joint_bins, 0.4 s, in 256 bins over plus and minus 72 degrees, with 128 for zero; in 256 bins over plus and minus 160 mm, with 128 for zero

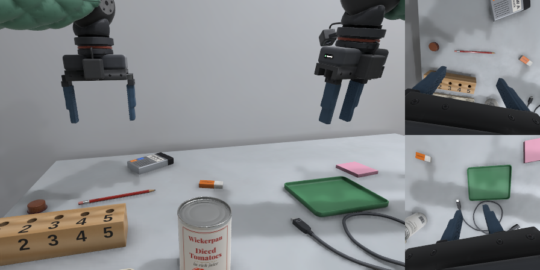R joints 96 55 -89 123 -93 90 -111, 670 -220 1010, 16 -1 -99, -2 -100 0, 42. L joints 91 36 -84 85 89 -95 35, 901 180 1004, 2 -1 -100, -23 -97 0, 104. Torso joints 600. Camera 346 195 1101, 88 -38 -26, -40 -92 -1

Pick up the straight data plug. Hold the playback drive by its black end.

122 125 124 139 102 121 145 98 125 113 129 106 123 136 90 241 127
